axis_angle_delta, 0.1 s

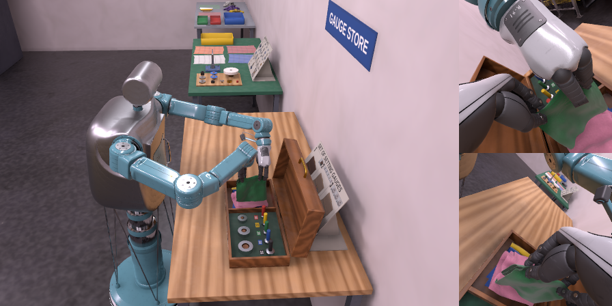R 497 -74 184, 0 0 -100, -2 100 0, 0, tips 13 38 125, 23 50 126, 4 52 126. L 583 -64 185, 0 0 -100, -20 98 0, 0, tips 16 -37 124, 25 -51 125, 5 -51 124. Base. Camera 524 -1389 1143, -5 84 -53, 100 6 0

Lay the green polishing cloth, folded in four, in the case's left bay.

right position: 0.0 0.6 -1.6; rotation: 0.03 0.60 0.80 0.5; thumb: 0.5 2.5 -1.0; index: -0.3 -1.2 -0.5; middle: 0.2 -1.1 -0.6
left position: 0.1 0.5 -1.7; thumb: 0.1 -2.1 -0.8; index: -0.4 1.1 -0.5; middle: 0.1 0.7 -0.4
base: 0.0 0.0 0.0
